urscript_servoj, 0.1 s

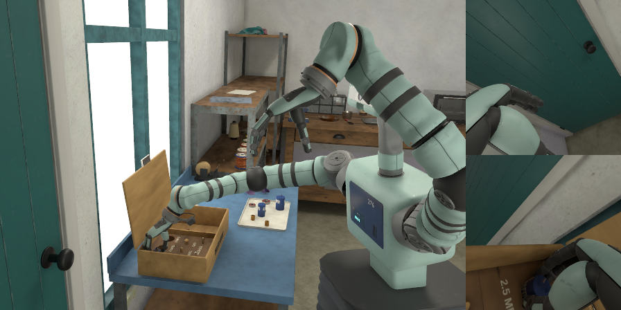R joints 68 48 -52 63 81 -60 29, 688 -258 65, 0 0 -100, 97 26 0, 21, tips 13 21 104, 18 55 105, 4 55 105. L joints 141 80 -78 81 145 -126 78, 465 290 568, 0 0 -100, -100 0 0, 81, tips 13 10 103, 18 -89 104, 3 -90 105. Torso joints 220. Base. Camera 683 955 758, -19 -94 -28, -98 19 3
servoj([1.1859, 0.8365, -0.9116, 1.0967, 1.4211, -1.0506, 0.5061]) # right
rq_move(189) # right
set_thumb([0.013, 0.021, 0.104]) # right
set_index([0.018, 0.055, 0.105]) # right
set_middle([0.004, 0.055, 0.105]) # right
servoj([2.4577, 1.3883, -1.3635, 1.4069, 2.5365, -2.2027, 1.3647]) # left
rq_move(0) # left
set_thumb([0.013, 0.010, 0.103]) # left
set_index([0.018, -0.089, 0.104]) # left
set_middle([0.003, -0.090, 0.105]) # left
set_torso([0.220])
set_base([0.000, 0.000, 0.0000])

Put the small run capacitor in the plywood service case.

servoj([1.1851, 0.8287, -0.9119, 1.0845, 1.4187, -1.0448, 0.4986]) # right
rq_move(237) # right
set_thumb([0.013, 0.032, 0.101]) # right
set_index([0.017, 0.049, 0.104]) # right
set_middle([0.003, 0.051, 0.104]) # right
servoj([2.4562, 1.3866, -1.3633, 1.4046, 2.5352, -2.2018, 1.3632]) # left
set_base([0.000, 0.000, 0.0002])
